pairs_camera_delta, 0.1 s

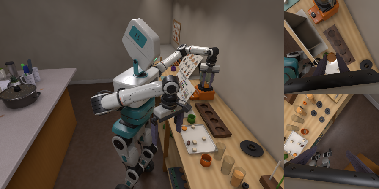R 113 186 796, 2 86 51, -83 30 -47, 128. L 488 -69 1337, 2 86 51, 94 15 -29, 38. Base. Camera 932, -2 -86 -51

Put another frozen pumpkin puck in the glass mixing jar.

R: position x=+0 y=+0 z=+0 | L: position x=+15 y=-46 z=+21 rotation rx=+0.4 ry=+0.0 rz=-0.1 grip=-4 | base forward=+0 left=+0 turn_left=+0.0
